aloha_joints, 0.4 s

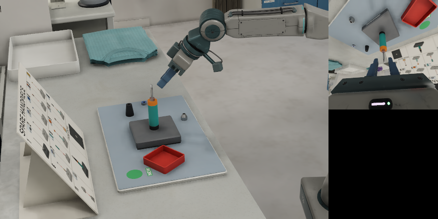R joints 16 1 13 90 -9 49 14, 596 -58 198, 62 -15 -77, 24 97 1, 29. Torso joints 232. Base. Camera 530 1363 852, 4 -88 -47, -100 -2 -5
[0.283, 0.025, 0.224, 1.576, -0.155, 0.860, 0.245, 0.26, 0.232, 0.000, 0.000, 0.000]

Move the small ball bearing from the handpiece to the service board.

[0.272, 0.118, 0.226, 1.468, -0.180, 0.879, 0.254, 0.26, 0.232, 0.000, 0.000, 0.000]
